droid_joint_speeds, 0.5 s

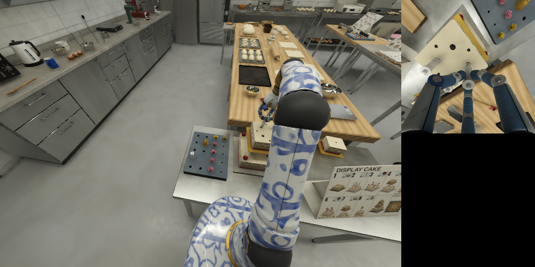R joints -4 32 -19 73 11 76 -38, 586 -68 318, 2 1 -100, 92 39 2, 11, tips 0 -13 146, 12 6 146, -12 7 145. Torso joints 579. Base. Camera 16 165 800, 64 12 -76, 18 -98 0

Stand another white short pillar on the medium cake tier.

[0.00, 0.03, 0.02, 0.12, 0.01, -0.16, -0.01, 1.00, 0.000, 0.000, 0.000, 0.000, 0.000, 0.000, 0.000, 0.000, 0.000, 0.000, 0.000, 0.000, 0.000]
